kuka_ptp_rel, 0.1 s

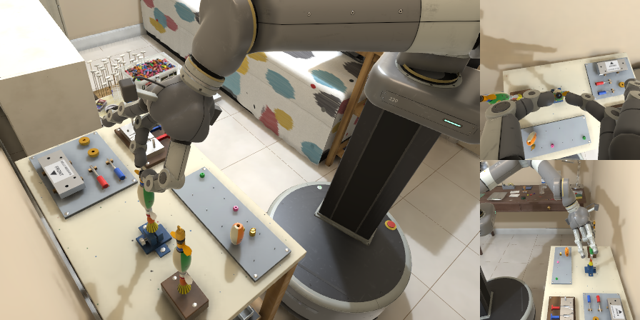R joints -28 65 -82 108 79 64 12, 652 -310 209, 47 -27 -84, -47 -88 3, 17, tips 0 -21 157, 30 118 163, 0 19 160, -30 118 162. Torso joints 760. Base. Camera 888 0 623, -62 -34 -71, -56 82 9

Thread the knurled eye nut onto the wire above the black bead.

PTP_REL {A1 -1.14, A2 -0.91, A3 -0.64, A4 1.65, A5 -0.37, A6 -0.09, A7 -0.63}
GRIP(18.4)
SET_ring({ring_x 0.0, ring_y 0.9, ring_z -0.8})
